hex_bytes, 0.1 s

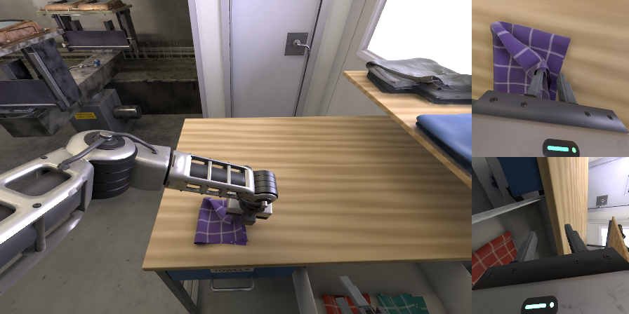R 251 548 121, -6 45 89, -3 -89 45, 55. L 13 533 309, -21 95 22, 98 21 -2, 28. Base. Head 0 43. Camera 1360, 0 68 73, 100 0 0

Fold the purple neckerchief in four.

8008008008008008007F185981581578B8027E5BE0800800800800800
